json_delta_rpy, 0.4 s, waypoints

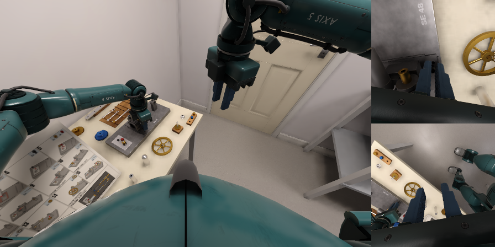R 395 -93 343, -1 1 -100, -88 -47 1, 28. L 532 198 61, -4 5 -100, -80 -60 0, 9. Base. Head 0 50. Camera 106 0 593, 64 0 -77, 0 -100 0

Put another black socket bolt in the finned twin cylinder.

{"right": {"position": {"x": 0.0, "y": 0.2, "z": 0.0}, "rotation": {"roll": 0.0, "pitch": 0.1, "yaw": 0.0}}, "left": {"position": {"x": 0.2, "y": -0.9, "z": -8.7}, "rotation": {"roll": 0.5, "pitch": 0.0, "yaw": 0.0}, "grip": 0.00}, "base": {"forward": 0.2, "left": -0.1, "turn_left": 0.0}}
